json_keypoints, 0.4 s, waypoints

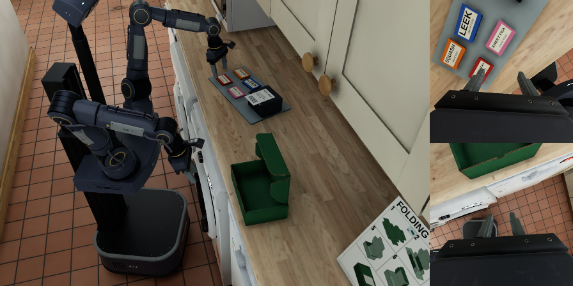R 417 -322 132, 31 3 -95, 8 -100 0, 36. L 434 352 119, 13 -4 -99, -45 -89 -2, 72. Base. Camera 653 -1209 1164, -12 71 -69, 99 13 -5
{"right": {"points": [379.9, -325.2, 246.2, 414.9, -294.1, 132.2, 419.6, -349.6, 132.2]}, "left": {"points": [418.8, 357.1, 237.6, 413.3, 311.1, 117.6, 454.8, 393.4, 119.6]}, "base": [0.0, 0.0, 0.000]}

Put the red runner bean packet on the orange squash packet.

{"right": {"points": [379.7, -324.5, 246.6, 414.6, -293.4, 132.6, 419.3, -349.0, 132.6]}, "left": {"points": [455.3, 408.2, 197.2, 417.7, 381.6, 77.1, 493.2, 434.7, 77.2]}, "base": [-0.1, 0.2, 0.000]}
